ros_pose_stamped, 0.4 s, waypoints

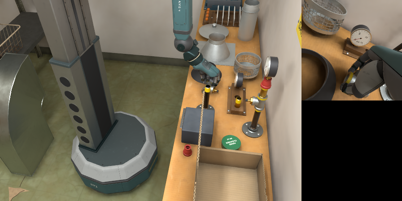R 569 46 23, 2 15 -99, 99 -15 -1, 16, tips 16 25 124, 16 68 125, 6 44 67. Base. Camera 757 -920 862, -32 64 -70, 91 40 -5
pose: {position: {x: 0.5691, y: 0.0461, z: 0.0234}, orientation: {x: -0.757, y: -0.649, z: -0.055, w: 0.051}}
gripper: {position: 0.0157}
thumb: {thumb_x: 0.0155, thumb_y: 0.0251, thumb_z: 0.1239}
index: {index_x: 0.0157, index_y: 0.0681, index_z: 0.1249}
middle: {middle_x: 0.0062, middle_y: 0.0435, middle_z: 0.0671}
base: {forward: 0.0000, left: 0.0000, turn_left: 0.000}

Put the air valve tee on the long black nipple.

pose: {position: {x: 0.5702, y: 0.0327, z: 0.0439}, orientation: {x: -0.780, y: -0.618, z: -0.074, w: 0.059}}
gripper: {position: 0.0008}
thumb: {thumb_x: 0.0164, thumb_y: 0.0350, thumb_z: 0.1219}
index: {index_x: 0.0168, index_y: 0.0583, index_z: 0.1225}
middle: {middle_x: 0.0062, middle_y: 0.0435, middle_z: 0.0646}
